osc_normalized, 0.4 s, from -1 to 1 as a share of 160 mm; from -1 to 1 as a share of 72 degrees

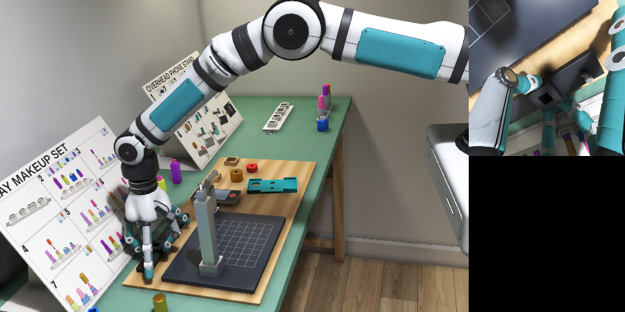R 735 -62 25, 0 0 -100, 99 -13 0, 29, tips 0 -23 145, 104 -34 137, 10 20 145, -10 20 145, -103 -34 138. Base. Camera 343 847 670, 19 -89 -42, -98 -16 -10

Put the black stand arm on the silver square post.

[-0.001, 0.004, 0.083, 0.000, 0.000, 0.000, 0.82, 0.000, 0.000, 0.000, -0.052, 0.015, 0.028, 0.006, -0.007, 0.005, -0.010, -0.006, 0.005, 0.046, 0.015, 0.022, 0.000, 0.000, 0.000]
